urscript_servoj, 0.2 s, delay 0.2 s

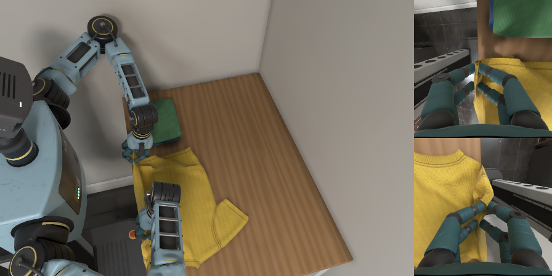R joints 110 45 -118 132 -68 73 78, 269 -126 108, -32 2 -95, -95 2 32, 0, tips 17 -3 130, 19 11 132, -19 0 129, -19 -16 129. L joints 104 53 -121 135 -82 75 74, 270 169 66, -27 2 -96, 96 -3 -27, 0, tips 19 -2 128, 19 -17 129, -19 -20 129, -19 -5 128. Torso joints 667. Base. Camera 349 -473 1033, 15 55 -82, 97 -26 1
servoj([1.9222, 0.7827, -2.0554, 2.2956, -1.1923, 1.2769, 1.3653]) # right
rq_move(255) # right
set_thumb([0.017, -0.003, 0.130]) # right
set_index([0.019, 0.011, 0.132]) # right
set_middle([-0.019, 0.000, 0.129]) # right
set_ring([-0.019, -0.016, 0.129]) # right
servoj([1.8138, 0.9313, -2.1089, 2.3503, -1.4372, 1.3015, 1.2918]) # left
rq_move(255) # left
set_thumb([0.019, -0.002, 0.128]) # left
set_index([0.019, -0.017, 0.129]) # left
set_middle([-0.019, -0.020, 0.129]) # left
set_ring([-0.019, -0.005, 0.128]) # left
set_torso([0.667])
set_base([0.000, 0.000, 0.0000])

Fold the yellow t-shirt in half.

servoj([1.9004, 0.7334, -2.0878, 2.2827, -1.2815, 1.2274, 1.4013]) # right
rq_move(254) # right
set_thumb([0.019, 0.032, 0.101]) # right
set_index([0.019, -0.039, 0.082]) # right
set_middle([-0.019, -0.041, 0.083]) # right
set_ring([-0.019, 0.031, 0.090]) # right
servoj([1.8015, 0.9724, -2.1444, 2.3916, -1.5538, 1.2562, 1.3264]) # left
set_thumb([0.019, -0.031, 0.102]) # left
set_index([0.019, 0.030, 0.091]) # left
set_middle([-0.019, 0.028, 0.093]) # left
set_ring([-0.019, -0.042, 0.084]) # left
set_base([0.000, 0.000, -0.0002])
